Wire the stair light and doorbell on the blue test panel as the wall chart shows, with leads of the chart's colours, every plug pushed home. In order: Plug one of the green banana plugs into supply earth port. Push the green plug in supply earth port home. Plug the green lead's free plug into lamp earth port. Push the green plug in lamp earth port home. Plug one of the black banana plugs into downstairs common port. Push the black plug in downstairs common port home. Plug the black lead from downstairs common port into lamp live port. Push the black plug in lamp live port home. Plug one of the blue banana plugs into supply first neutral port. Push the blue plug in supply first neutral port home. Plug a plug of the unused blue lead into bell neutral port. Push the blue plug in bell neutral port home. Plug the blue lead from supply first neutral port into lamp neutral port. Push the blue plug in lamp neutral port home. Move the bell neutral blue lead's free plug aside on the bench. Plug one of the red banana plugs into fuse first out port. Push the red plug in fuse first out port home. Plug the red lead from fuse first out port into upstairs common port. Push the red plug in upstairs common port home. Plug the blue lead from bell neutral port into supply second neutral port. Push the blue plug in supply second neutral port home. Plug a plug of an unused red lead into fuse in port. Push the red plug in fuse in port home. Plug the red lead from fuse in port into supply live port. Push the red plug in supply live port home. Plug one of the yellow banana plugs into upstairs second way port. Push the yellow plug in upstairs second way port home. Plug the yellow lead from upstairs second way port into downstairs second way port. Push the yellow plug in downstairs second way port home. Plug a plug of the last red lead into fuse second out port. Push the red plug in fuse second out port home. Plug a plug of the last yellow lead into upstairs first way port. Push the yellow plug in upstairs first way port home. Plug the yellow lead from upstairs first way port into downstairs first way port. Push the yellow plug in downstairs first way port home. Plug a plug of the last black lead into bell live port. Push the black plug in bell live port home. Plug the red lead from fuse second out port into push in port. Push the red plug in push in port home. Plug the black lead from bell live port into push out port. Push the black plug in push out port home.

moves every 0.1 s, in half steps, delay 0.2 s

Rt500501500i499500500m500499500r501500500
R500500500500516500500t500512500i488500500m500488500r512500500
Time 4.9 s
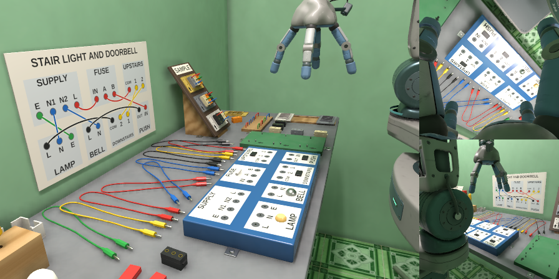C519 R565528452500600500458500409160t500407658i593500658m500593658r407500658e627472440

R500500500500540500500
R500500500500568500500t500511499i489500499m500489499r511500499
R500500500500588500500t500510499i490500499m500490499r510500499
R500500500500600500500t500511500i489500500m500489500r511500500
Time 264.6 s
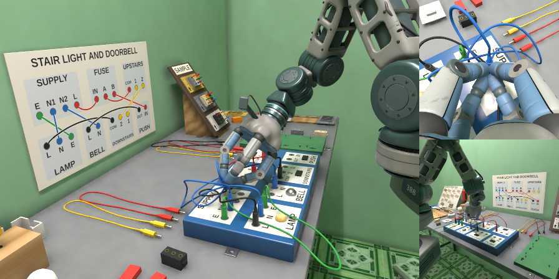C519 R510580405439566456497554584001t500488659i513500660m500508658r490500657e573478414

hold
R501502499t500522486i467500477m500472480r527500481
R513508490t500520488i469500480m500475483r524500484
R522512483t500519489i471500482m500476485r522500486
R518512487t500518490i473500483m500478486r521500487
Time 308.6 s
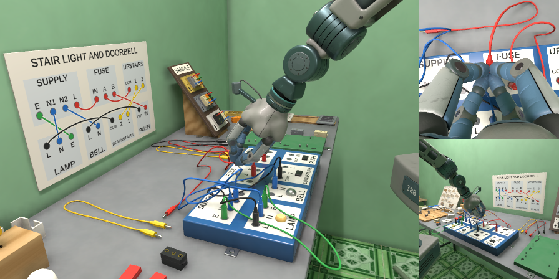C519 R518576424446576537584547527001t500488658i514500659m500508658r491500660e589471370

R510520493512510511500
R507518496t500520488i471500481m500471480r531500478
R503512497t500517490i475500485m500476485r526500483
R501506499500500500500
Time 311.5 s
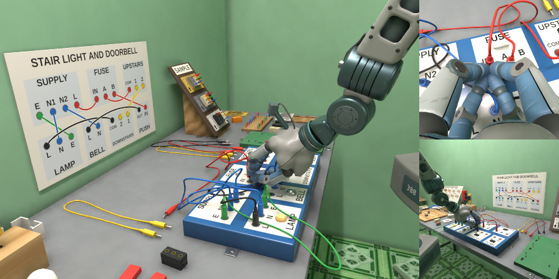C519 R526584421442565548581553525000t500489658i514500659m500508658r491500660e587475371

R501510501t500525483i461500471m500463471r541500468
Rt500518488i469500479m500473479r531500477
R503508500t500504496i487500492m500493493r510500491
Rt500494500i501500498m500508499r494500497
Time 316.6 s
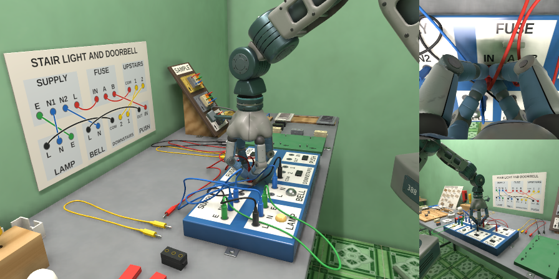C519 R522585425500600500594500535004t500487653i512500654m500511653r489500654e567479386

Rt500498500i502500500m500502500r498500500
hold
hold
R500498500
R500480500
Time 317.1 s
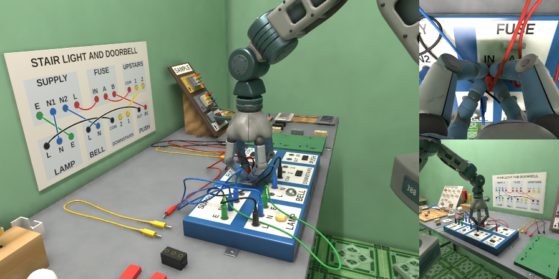C519 R522586425500600500594500535010t500485654i515500654m500514654r486500654e567479386

R499460499m500498499
R499448499
R497448500i501500500m500501500r498500500
R496450499t500496502i504500502m500506502r495500502
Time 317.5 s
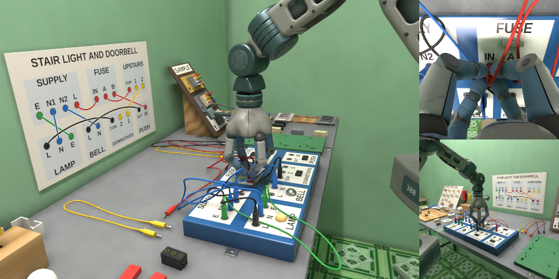C519 R522581425500600500594500535009t500485654i515500654m500513654r486500654e569476384

R494450497t500494503i506500503m500508503r494500503
R491448497t500494503i507500503m500507503r494500503
R486452497500496500500t500496502i505500502m500505502
R476460493500474500500r497500501e496506493
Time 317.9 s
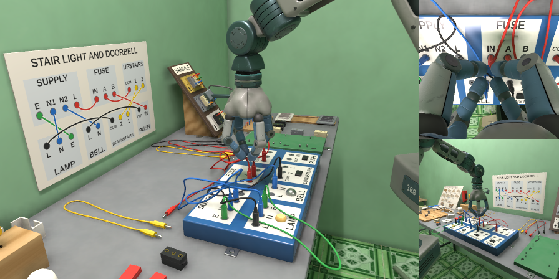C519 R521570424500600500594500535018t500481656i519500656m500518655r482500656e571473382

R466468489500446500500m500502501
R459478485500416500500
R454486487500398500500
R452492484500388500500
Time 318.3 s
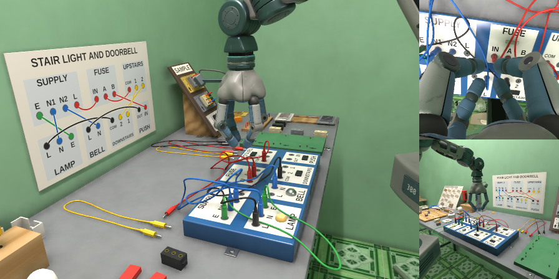C519 R515561422500600500581500559024t500478657i522500657m500522657r478500657e569474381

R452494484500386500500
R450496483500386500500
R452498484500386500500
R452498484499384501500
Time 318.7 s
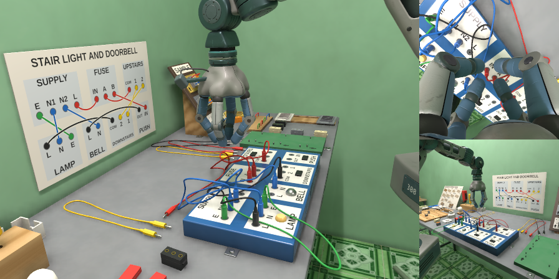C519 R504559419500600500503500600025t500478657i522500657m500522657r478500657e563476382

R452500484499384501500
R450500486500386500500
R450500483500386500500e465520505
R450502483500386500500e465522505
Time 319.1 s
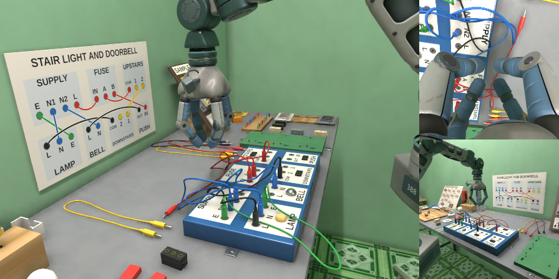C519 R493559415500600500427500568025t500478657i522500657m500522657r478500657e556478383

R452502484499386501500e468520508
R450502486499386501500
R452504484500386500500
R452508484500386500500
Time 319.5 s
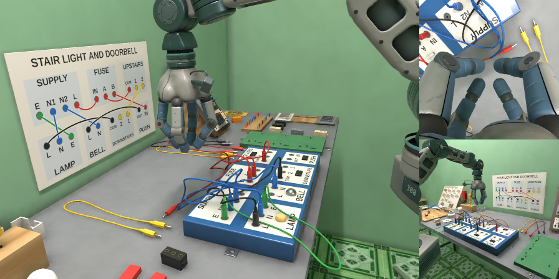C519 R484559412500600500400500502025t500478657i522500657m500522657r478500657e549483385

R452510484499386501500
R453514485499386501500
R456520485499386501500
R464530488499386501500
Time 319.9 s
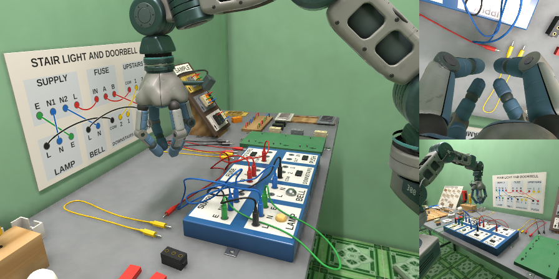C519 R473561408500600500439500420025t500478657i522500657m500522657r478500657e541487387

R474540492500390503500e477522503
R483546495500406503500t500502499i495500498m500495498r505500498
R490550493501428501500t500502500i497500500m500497500r502500500
R497552497500460500500t500502499i496500498m500496498r504500498
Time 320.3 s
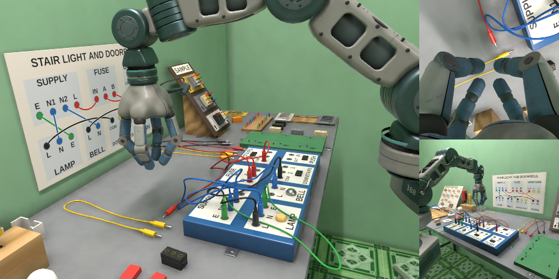C519 R467569406500600500513500401024t500478657i522500657m500522657r479500657e535492389

R503550500500486500500t500504498i493500497m500493497r507500497
R511548497t500501500i499500500m500499500r501500500
R520542494t500502500i496500499m500496499r504500499
R525530494t500502499i496500498m500496498r504500498
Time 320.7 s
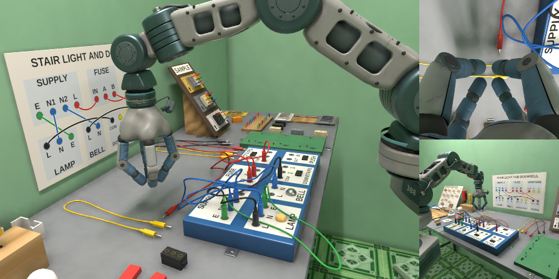C519 R467580406500600500531500405015t500482655i516500655m500516655r484500655e534494389

R525516494t500497501i504500502m500504502r496500502
R518508495t500498502i505500503m500505503r495500503
hold
Rt500500501
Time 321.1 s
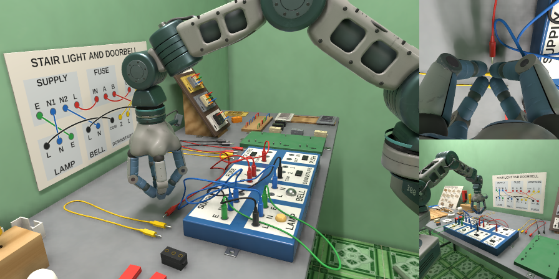C519 R472585404500600500530500405018t500480657i517500656m500517656r483500656e536492387

Ri501500500m500501500
R500502500499500501500
R502512507494498503500
R502522516487498507500
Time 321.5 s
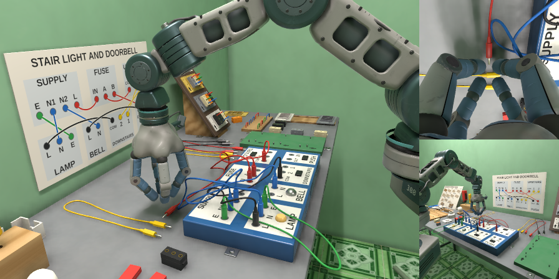C519 R472585404500600500530500405020t500480658i520500657m500520657r481500658e536492387

R503528520479496510500
R505528518473494513500
R503530514475496512500
R502530510480496509500
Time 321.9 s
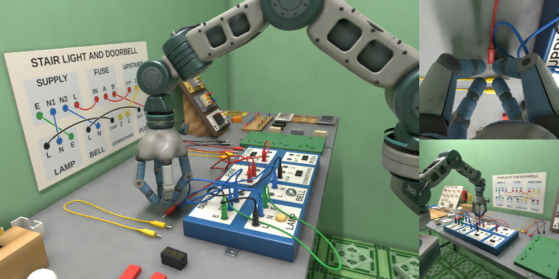C519 R472590407494599487534490406020t500480658i520500657m500520657r481500658e537493396

R500524503
R500514500
R503506497
R506502497
